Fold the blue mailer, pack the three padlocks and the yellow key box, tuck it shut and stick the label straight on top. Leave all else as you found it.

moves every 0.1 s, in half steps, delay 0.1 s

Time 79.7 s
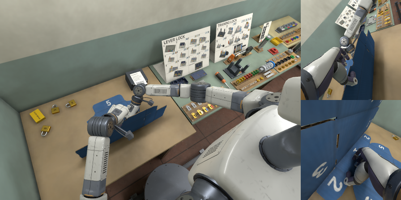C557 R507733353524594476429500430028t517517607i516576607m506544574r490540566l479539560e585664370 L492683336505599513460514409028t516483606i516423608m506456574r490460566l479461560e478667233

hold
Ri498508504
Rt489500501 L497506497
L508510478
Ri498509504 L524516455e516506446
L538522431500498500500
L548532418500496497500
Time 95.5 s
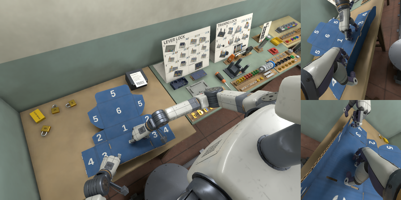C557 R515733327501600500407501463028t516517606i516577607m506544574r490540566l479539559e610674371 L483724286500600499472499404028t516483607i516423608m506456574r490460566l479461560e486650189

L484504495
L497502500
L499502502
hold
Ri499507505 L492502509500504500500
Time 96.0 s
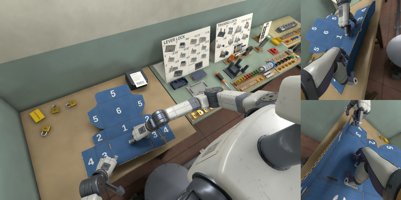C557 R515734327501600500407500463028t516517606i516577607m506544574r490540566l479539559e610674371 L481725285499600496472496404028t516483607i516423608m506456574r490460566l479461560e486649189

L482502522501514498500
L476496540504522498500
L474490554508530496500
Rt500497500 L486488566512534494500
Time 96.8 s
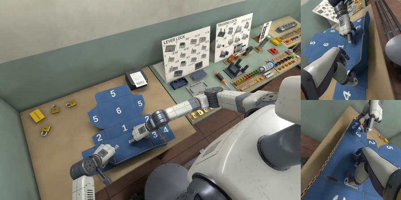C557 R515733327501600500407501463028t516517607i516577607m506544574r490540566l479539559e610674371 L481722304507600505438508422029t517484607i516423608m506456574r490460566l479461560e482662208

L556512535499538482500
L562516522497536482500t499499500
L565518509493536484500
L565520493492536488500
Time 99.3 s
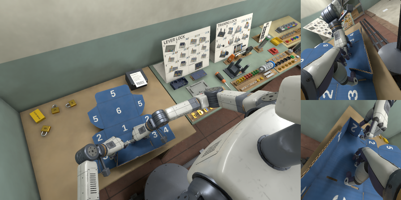C557 R515733327500600500407500463028t516517607i516577607m506544574r490540566l479539559e611674371 L484718306513599505429513431028t517483607i516423608m506456574r490460566l479461560e481664214

L408462518514496501500
L400474540519512495500
L401498556525520492500
L403526563532520490500
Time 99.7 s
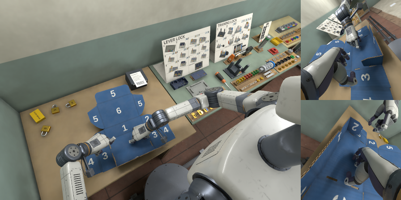C557 R515733327500600500407500463028t516517607i516577607m506544574r490540566l479539559e611674371 L468713313516597516426523437028t516483607i516423608m506456574r490460566l479461560e477664222

L414548562532516490500
L428558557526512493500
L450558549518508497500
Rt500497499 L472556541508504499500
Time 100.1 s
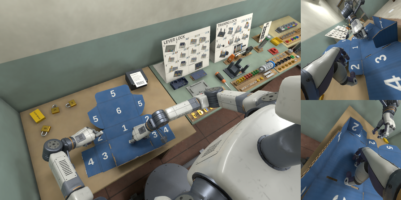C557 R515733327500600500407500463028t516517607i516577607m506544574r490540566l479539559e611674371 L454722325524592532423538449028t516483607i516423608m506456574r490460566l479461560e476665246

L491548534
L506536528
Rt501498499 L518522522
L526512519500500500500
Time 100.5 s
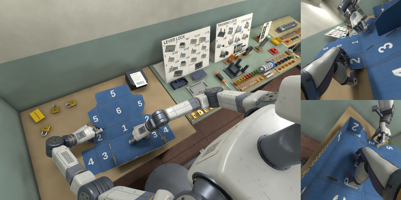C557 R515733327500600500407500463029t516517607i516577607m506544574r490540566l479539559e611674371 L455729331524591533422539450028t516483607i516423608m506456574r490460566l479461560e477665257

L524506514
hold
hold
hold
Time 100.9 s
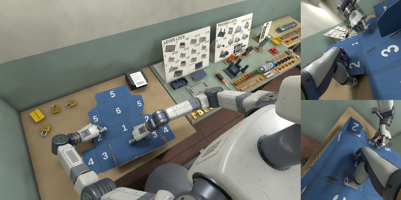C557 R515733327500600500407500463029t516517606i516577607m506544574r490540566l479539559e611674371 L459730333524591533422539450029t516483607i516423608m506456574r490460566l479461560e479667256

L497502500
hold
L501496498
Ri500508505 L508488496
L514476489
L518464481
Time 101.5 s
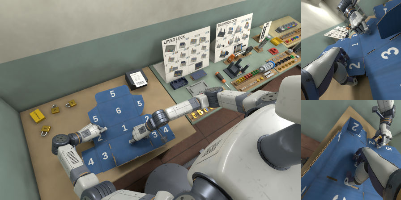C557 R515733327500600500407500463029t516517606i516577607m506544574r490540566l479539559e611674371 L460727332524591533422539450029t516483607i516423608m506456574r490460566l479461560e479668251

Ri499507505 L528458479500502500500t501500500e497504433
Rt501497500 L539454483497502503500e498502432
L553460494495502506500t501499500
L561468511494500508500
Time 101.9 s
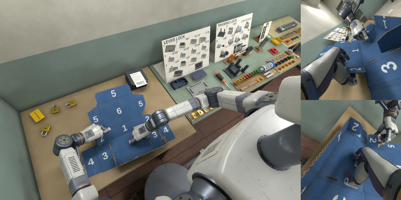C557 R515733327500600500407500463029t516517607i516577607m506544574r490540566l479539559e611674371 L468718328522592531421536450029t516484607i516423608m506456574r490460566l479461560e479669238

L564484526492500509500
L562498537492500509500t500499499
L556514545492500509500
L548528549494500511500
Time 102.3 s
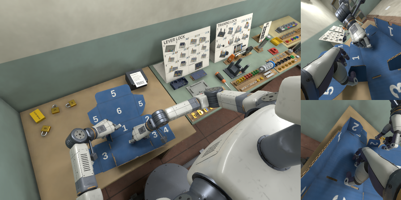C557 R515733327500600500407500463029t516517607i516577607m506544574r490540566l479539559e610674371 L480717334516595526419528449028t517483606i516423608m506456574r490460566l479461560e481671238

Rt501498500 L538538549494500511500
L527546543494500508500t499500500
Ri499508505 L515538530496500505500
L506522515
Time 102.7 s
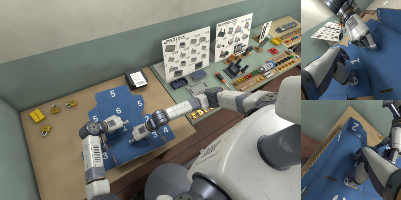C557 R515733327500600500407500463029t516517607i516577607m506544574r490540566l479539559e610674371 L486725342510597523417521448028t516482606i516423608m506456574r490460566l479461560e484673246

hold
hold
L499502502t500501500
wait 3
Rt500499499
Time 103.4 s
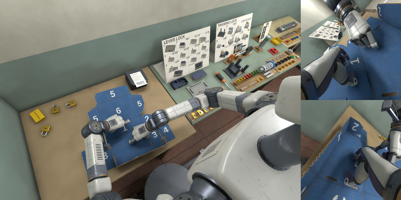C557 R515733327500600500407500463029t516517606i516577607m506544574r490540566l479539559e610674371 L487725343510597523417521448028t516483607i516423608m506456574r490460566l479461560e484674246

hold
L499504502
hold
L490490490501500498500
Rt501498500 L477462468503500493500
L457446448506500489500
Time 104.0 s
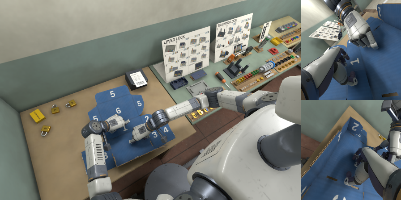C557 R515733327500600500407500463028t516517606i516578607m506544574r490540566l479539559e611674371 L486724341510597523417521448028t516483607i516423608m506456574r490460566l479461560e483673243

L445450438508500486500
L436466433
L431478426497502495500
L435488422486506501500
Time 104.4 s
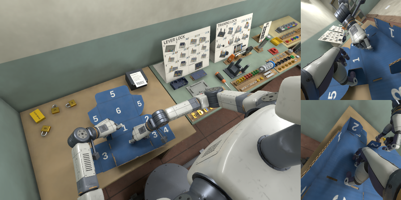C557 R515733327500600500407500463029t516517606i516577607m506544574r490540566l479539559e611674371 L476714329517595527419529449028t516483607i516423608m506456574r490460566l479461560e479669233

L441496414474508510500
L445508409470508515500e469458465
L441524411473508511500e475462470
L433542418481506508500
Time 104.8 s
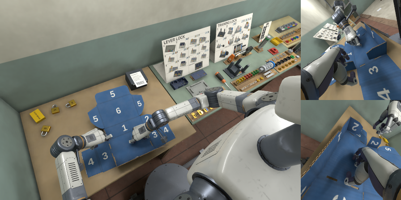C557 R515733327500600500407500463029t516517606i516577607m506544574r490540566l479539559e611674371 L464714311511599511415516450028t516483607i516423608m506456574r490460566l479461560e474661226

Ri500507505 L427558428
L434570442
L450576460
Ri499507505 L472568477
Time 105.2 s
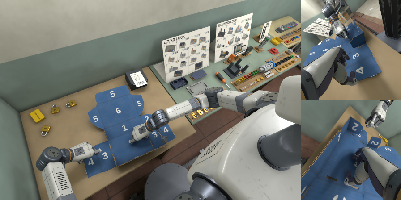C557 R515733327500600500407500463029t516517607i516577607m506544574r490540566l479539559e611674371 L452725297509599506414511450028t516483607i516423608m506456574r490460566l479461560e474661227

L488552493
L496532499
hold
hold
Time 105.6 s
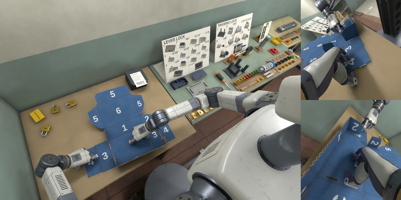C557 R515733327500600500407500463029t516517607i516577607m506544574r490540566l479539559e610674371 L449734295509599505414510450028t516483606i516423608m506456574r490460566l479461560e474663230

hold
L505506504
L513502506
L517502508
